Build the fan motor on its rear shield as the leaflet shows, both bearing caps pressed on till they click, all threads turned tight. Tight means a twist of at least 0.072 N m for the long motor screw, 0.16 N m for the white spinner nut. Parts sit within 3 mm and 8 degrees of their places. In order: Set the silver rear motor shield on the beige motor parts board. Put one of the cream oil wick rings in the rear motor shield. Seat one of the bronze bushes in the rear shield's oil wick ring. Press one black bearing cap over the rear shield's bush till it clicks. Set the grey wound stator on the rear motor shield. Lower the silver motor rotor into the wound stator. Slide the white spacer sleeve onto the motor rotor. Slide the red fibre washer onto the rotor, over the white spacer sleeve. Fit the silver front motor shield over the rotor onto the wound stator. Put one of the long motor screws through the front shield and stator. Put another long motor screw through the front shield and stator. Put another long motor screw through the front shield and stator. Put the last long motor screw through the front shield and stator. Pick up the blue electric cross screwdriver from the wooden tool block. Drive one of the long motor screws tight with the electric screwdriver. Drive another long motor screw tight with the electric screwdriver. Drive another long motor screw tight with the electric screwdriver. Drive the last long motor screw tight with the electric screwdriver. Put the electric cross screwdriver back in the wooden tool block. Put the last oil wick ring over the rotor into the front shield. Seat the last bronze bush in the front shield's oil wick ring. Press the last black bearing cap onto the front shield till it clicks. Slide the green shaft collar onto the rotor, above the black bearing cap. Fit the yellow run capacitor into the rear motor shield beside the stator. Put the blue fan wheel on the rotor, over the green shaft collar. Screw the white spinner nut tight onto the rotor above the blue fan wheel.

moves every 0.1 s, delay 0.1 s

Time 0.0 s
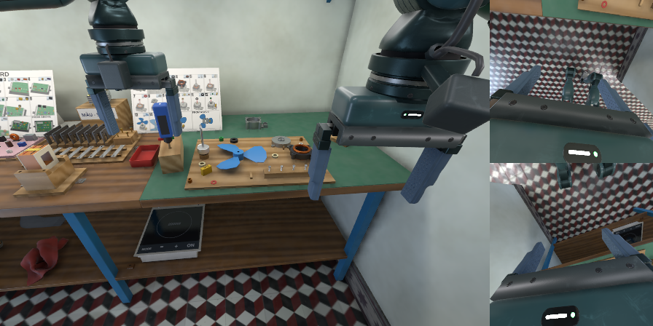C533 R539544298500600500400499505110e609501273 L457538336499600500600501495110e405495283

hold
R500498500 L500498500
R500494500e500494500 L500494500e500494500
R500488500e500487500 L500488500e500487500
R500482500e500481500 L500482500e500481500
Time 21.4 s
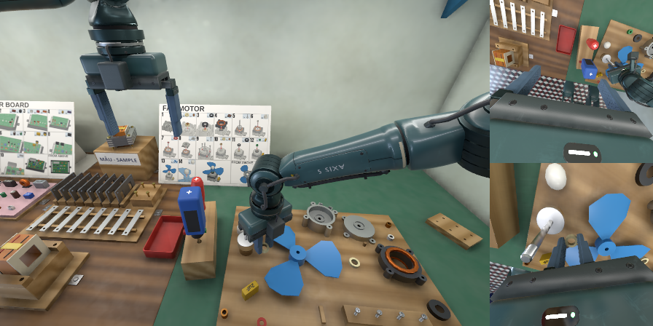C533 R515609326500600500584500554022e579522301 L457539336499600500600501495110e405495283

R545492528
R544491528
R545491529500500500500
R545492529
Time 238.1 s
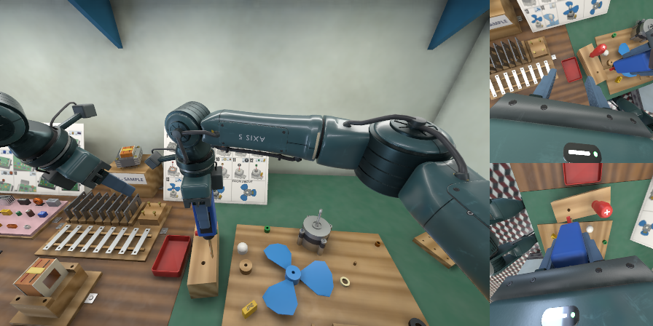C533 R480586327500600500491500600042e551532305 L437569335528586542584500445056e371530256

hold
hold
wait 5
R500497498
R499497497
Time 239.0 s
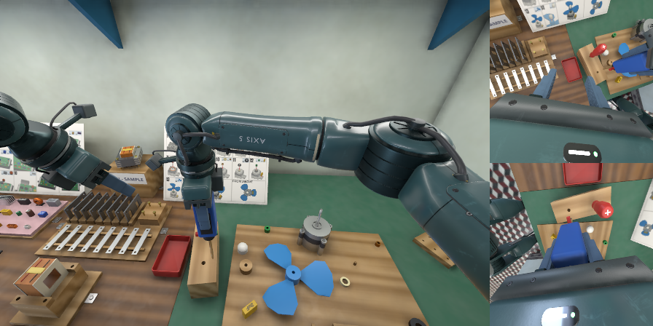C533 R480587328500600500491500600042e551532305 L437569335528586542584500445056e371530256

R499497498
hold
hold
R499500499
R494501499
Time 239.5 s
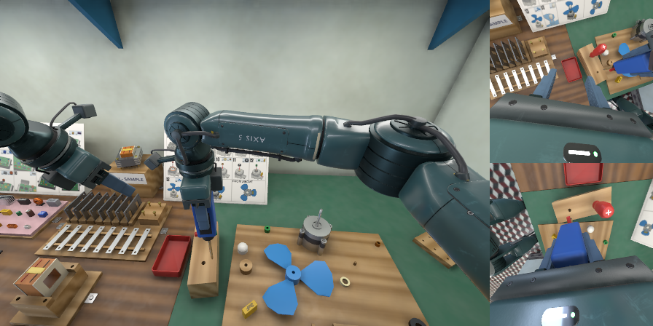C533 R480586327500600500491500600042e551532305 L437569335528586542584500445056e371530256

R488503499
R486506499
R488508499
R493507500
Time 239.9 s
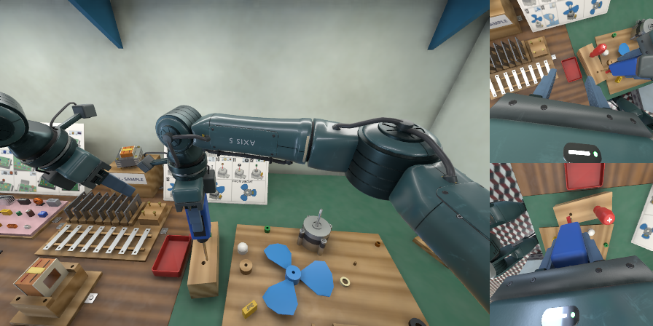C533 R476588326501600499491501600042e547533305 L437569335528586542584500445056e372530256

R498506500
hold
R501502500
R500500500
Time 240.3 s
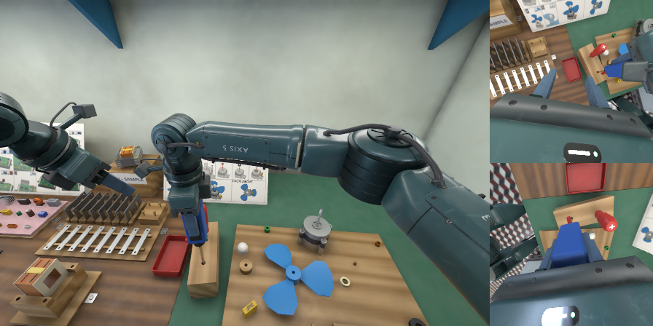C533 R474591326500600500491500600042e545534305 L437569335528586542584500445056e371530256

hold
hold
R500504500
R500510500
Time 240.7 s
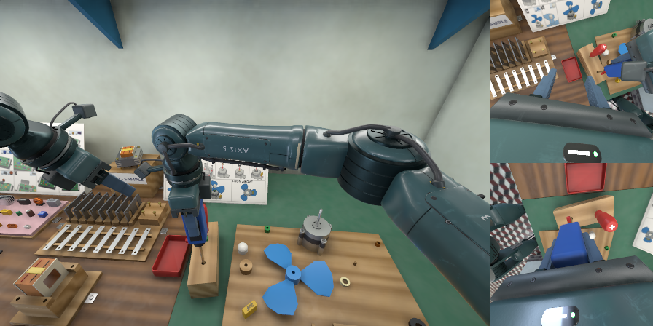C533 R474592326500600500491500600042e545535305 L437569335528586542584500445056e371530256

R500516500
R500519500
R500520500
R501519500
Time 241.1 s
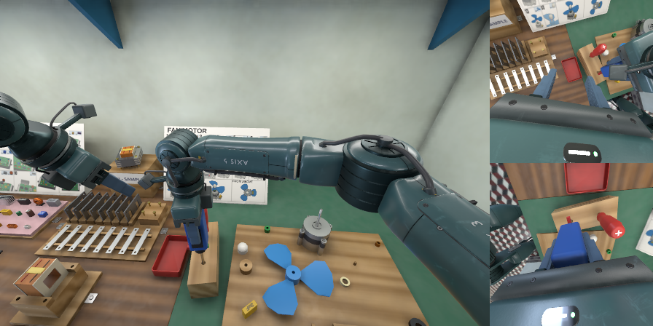C533 R474600326500600500491501600042e545539305 L437569335528586542584500445056e371530256

R500515500
R500511500
R500506500
R500503500
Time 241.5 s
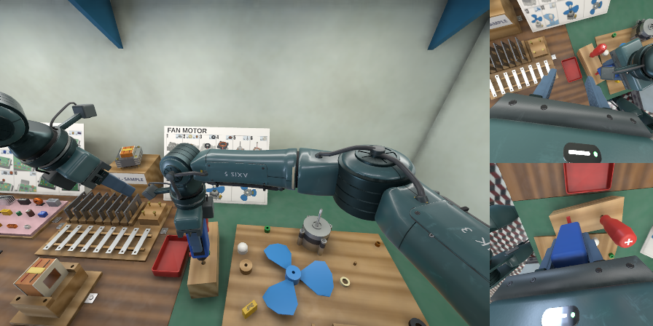C533 R474605326500600499491501600042e545542305 L437569335528586542584500445056e371530256

hold
hold
R500499500
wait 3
R500500500500500500516
hold
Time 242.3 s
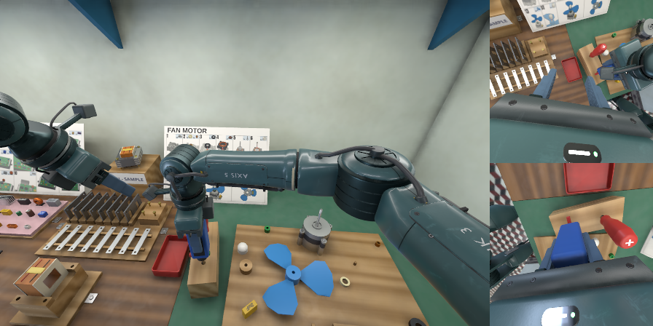C533 R474605326500600499491501600043e545542305 L437569335528586542584500445056e371530256

hold
hold
R500496500
R500484500
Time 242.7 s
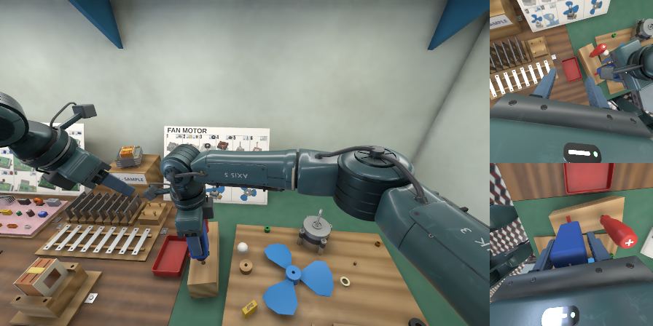C533 R474605326500600499491501600058e545541305 L437569335528586542584500445056e371530256

R500469500
R500456500
R502450499500500500478
R506455499
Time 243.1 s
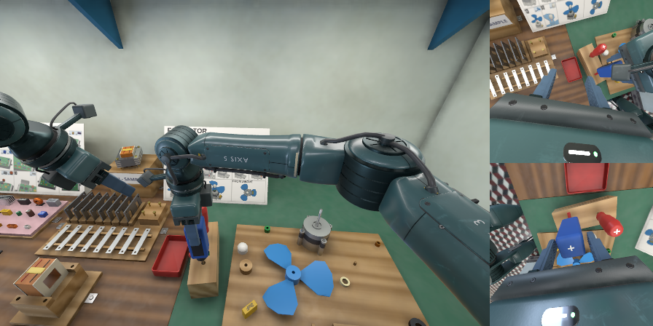C533 R474593326500600500491500600058e545535305 L437569335528586542584500445056e371530256

R514471499
R527492499
R538509499
R544521498
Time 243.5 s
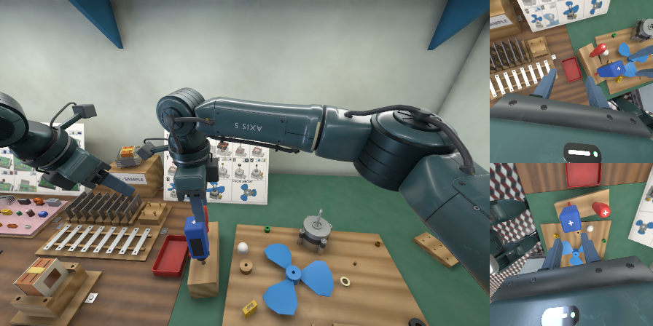C533 R481580326500600500491500600036e552529305 L437569335528586542584500445056e372530256

R547527498
R548528498500501500500
R549528498
R548528498
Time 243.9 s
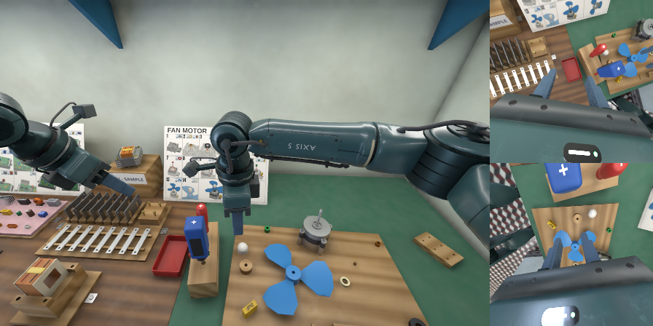C533 R500590325500600500492500600036e572534305 L437569335528586542584500445056e371530256

R547528498499501500500
R548528498
R548527498
R547527498
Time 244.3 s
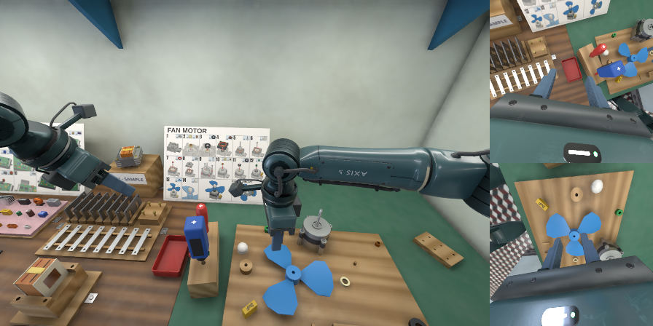C533 R524604324500600500493500600036e596542297 L437569335528586542584500445056e371530256

R548527498500501500500
R548527498
R548528498
R548528498
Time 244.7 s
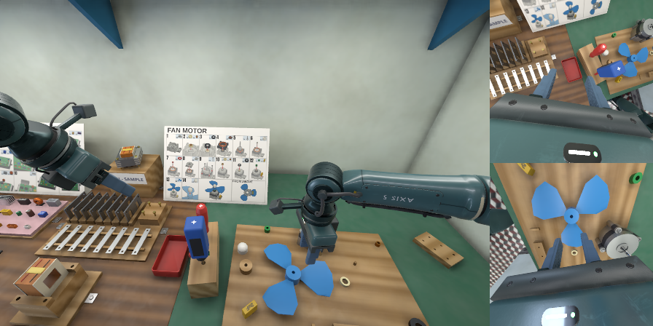C533 R542614323499600500494500600036e607545290 L437569335528586542584500445056e371530256

R548528498500501500500e525504475
R547528498e522503476
R540526499e516507480
R525525499
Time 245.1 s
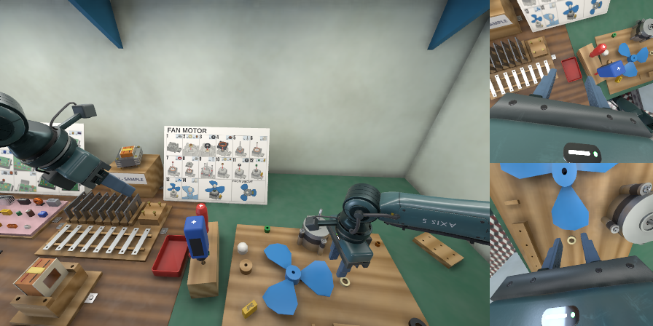C533 R562626322499600500495500600036e619548279 L437569335528586542584500445056e371530256

R511522500
R502515500
R500507500
hold
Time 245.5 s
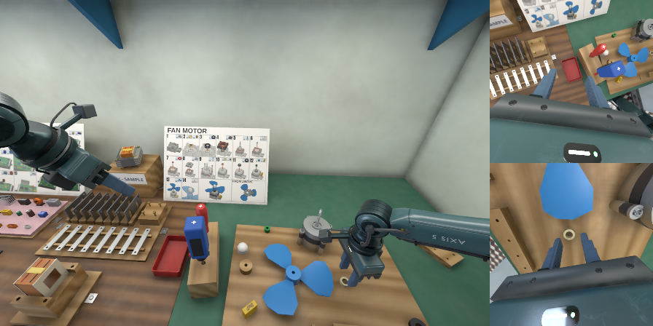C533 R569636322500600500494500600036e620552275 L437569335528586542584500445056e371530256

hold
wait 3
R499503499
R498507497
R498510497
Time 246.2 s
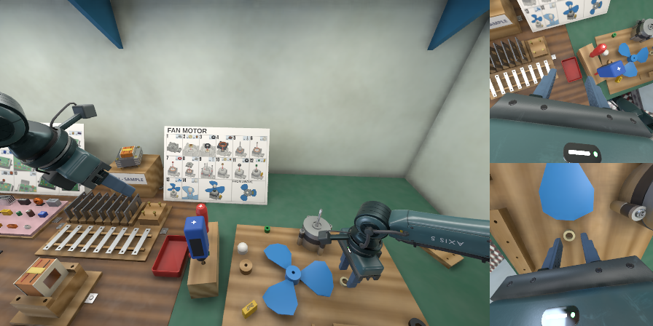C533 R569637322500600500495500600036e620553276 L437569335528586542584500445056e371530256

R499510499
R500507500
R500504500
hold
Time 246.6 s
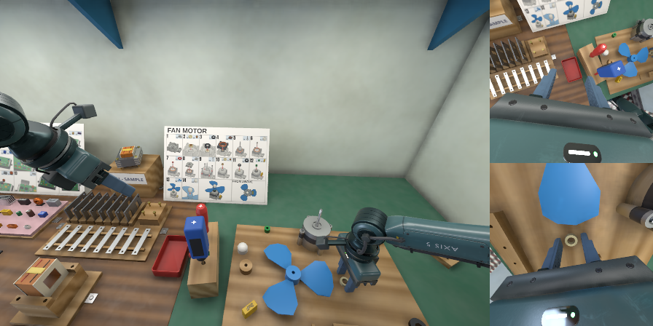C533 R568641321500600500495500600036e619554276 L437569335528586542584500445056e371530256

hold
R501500500500500499479
hold
R500500500500500500500
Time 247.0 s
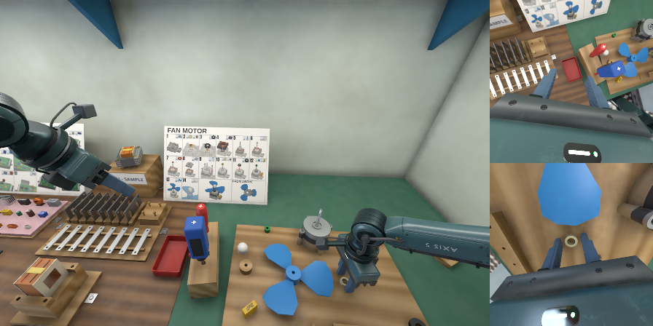C533 R568641321500600500495500600033e619554276 L437569335528586542584500445056e371530256

hold
hold
hold
R500490500
R500480501500500500490
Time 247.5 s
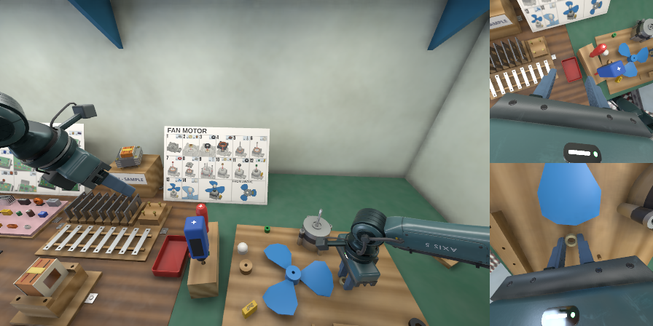C533 R568641321500600500495500600023e620554276 L437569335528586542584500445056e371530256

R499471503
R497466506
R494463514
R490464524
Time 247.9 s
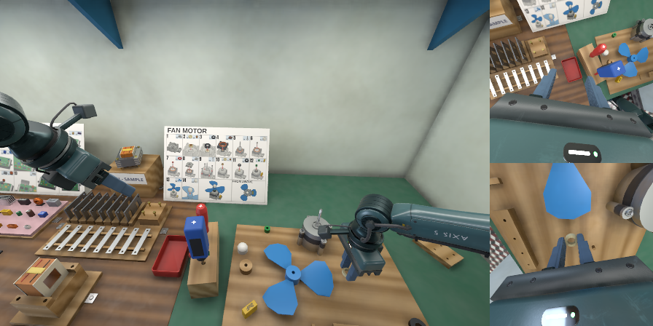C533 R568627323500600500495500600022e620549276 L437569335528586542584500445056e371530256

R487464533e484486520
R486464537e480483523
R485465539500500501500
R486466539
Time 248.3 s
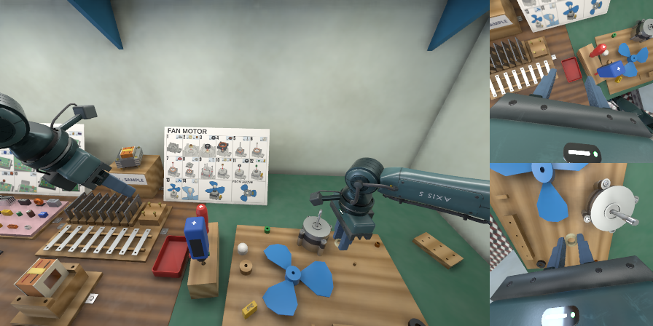C533 R563614336500600500495500600022e614544283 L437570335528586542584500445056e371530256

R486465539
R487471535
R491489524
R496507511
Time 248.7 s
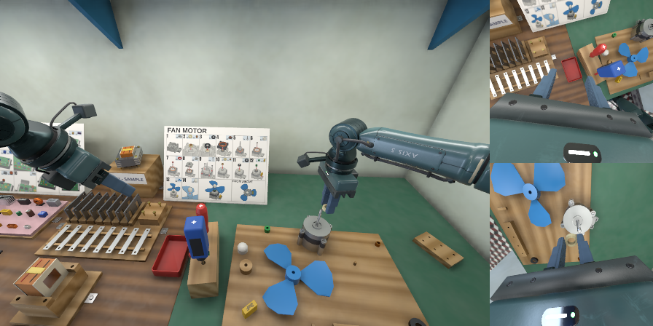C533 R557599353500600499495500600022e601539294 L437569335528586542584500445056e372530256

R500513503
R501509501
R500504500
hold
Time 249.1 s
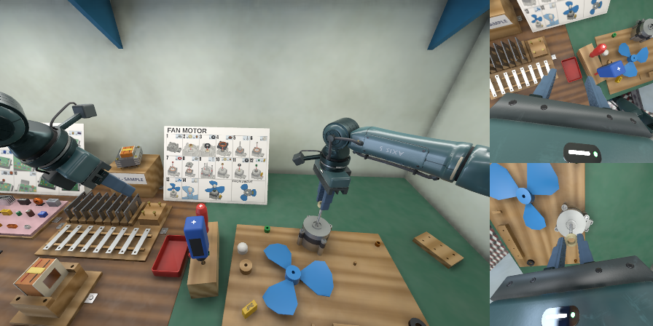C533 R556603355500600500495500600022e600540295 L437569335528586542584500445056e371530256

hold
hold
hold
R500504500
R501508499
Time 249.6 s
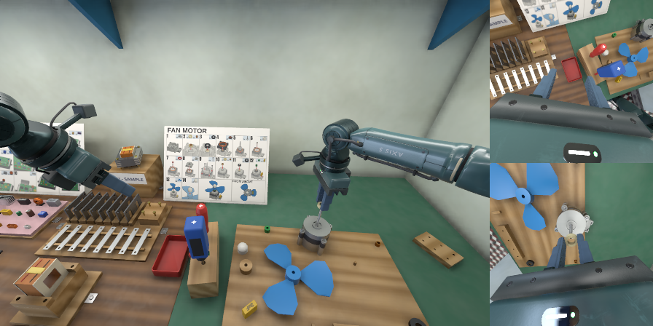C533 R556604355500600500495500600022e600541295 L437569335528586542584500445056e371530256

R501516499
R500523500
R500528500
R500526500
